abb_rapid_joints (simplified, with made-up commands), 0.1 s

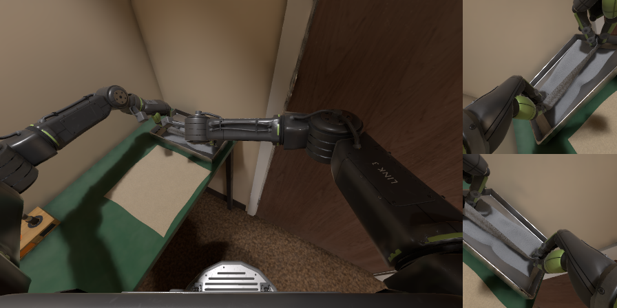R joints 79 0 -98 77 36 -84 102, 555 71 51, 13 1 -99, 95 -27 12, 0, tips 14 38 126, 24 50 126, 7 50 126, -10 42 56, -22 42 51. L joints 71 44 -77 65 97 -44 -31, 636 253 48, 8 -4 -100, -74 67 -9, 0, tips 14 -39 125, 24 -49 125, 6 -48 126, -10 -43 56, -22 -42 51. Torso joints 393. Base. Head 0 52. Camera 99 2 555, 61 0 -79, 0 -100 0
T_ROB_R: MoveAbsJ [78.8,-0.3,-98.0,77.2,36.5,-84.2,102.4], v10, fine, tool0;
T_ROB_R: g_MoveTo 0.0;
T_ROB_R: Set_thumb [13.7,38.0,125.7];
T_ROB_R: Set_index [24.3,49.9,125.6];
T_ROB_R: Set_middle [6.8,50.1,126.4];
T_ROB_R: Set_ring [-10.0,42.5,56.2];
T_ROB_R: Set_little [-21.7,41.5,50.9];
T_ROB_L: MoveAbsJ [70.6,43.6,-77.5,65.0,96.7,-44.1,-30.9], v10, fine, tool0;
T_ROB_L: g_MoveTo 0.0;
T_ROB_L: Set_thumb [13.8,-39.1,125.0];
T_ROB_L: Set_index [23.7,-49.0,125.3];
T_ROB_L: Set_middle [6.1,-47.9,126.1];
T_ROB_L: Set_ring [-9.9,-43.1,55.8];
T_ROB_L: Set_little [-21.8,-41.7,50.8];
Set_torso [393.2];
Set_base [0.0,0.0,0.0];
Set_head [0.0,51.9];

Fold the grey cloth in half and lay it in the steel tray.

T_ROB_R: MoveAbsJ [78.4,-0.3,-97.4,76.9,37.5,-83.9,101.8], v30, fine, tool0;
T_ROB_R: Set_thumb [15.8,55.2,120.1];
T_ROB_R: Set_index [21.7,42.6,122.8];
T_ROB_R: Set_middle [5.8,43.3,122.8];
T_ROB_R: Set_ring [-10.6,42.0,56.7];
T_ROB_R: Set_little [-21.3,41.5,50.9];
T_ROB_L: MoveAbsJ [70.6,44.0,-77.8,65.5,96.2,-44.5,-30.2], v30, fine, tool0;
T_ROB_L: Set_thumb [16.2,-53.3,120.5];
T_ROB_L: Set_index [21.8,-42.6,123.2];
T_ROB_L: Set_middle [5.4,-41.5,122.5];
T_ROB_L: Set_ring [-10.3,-42.7,55.8];
T_ROB_L: Set_little [-21.3,-41.5,51.0];
Set_base [0.1,0.0,0.0];
Set_head [-0.1,51.8];
